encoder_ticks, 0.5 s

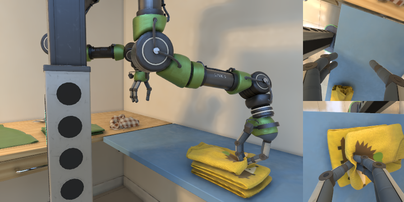R joints 16 -6 87 -24 -77 -114, 378 -319 879, -16 26 -95, -16 95 28, 0, tips 0 -7 144, 12 7 147, -12 11 146. L joints -25 -42 135 -31 -66 -128, 253 196 1027, -1 0 -100, 93 37 -1, 76, tips 0 47 146, 12 -45 147, -12 -46 147. Torso joints 833. Base. Camera -178 -701 1133, 48 87 -12, 88 -48 2
2225,1983,3043,1773,1172,752,0,0,-7,144,12,7,147,-12,11,146,1763,1567,3584,1700,1293,596,76,0,47,146,12,-45,147,-12,-46,147,833,0,0,2048

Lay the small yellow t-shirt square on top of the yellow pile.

2231,1953,3058,1758,1249,767,0,0,6,138,12,-5,141,-12,0,142,1762,1567,3584,1700,1293,596,76,0,47,146,12,-46,147,-12,-46,146,833,0,0,2048
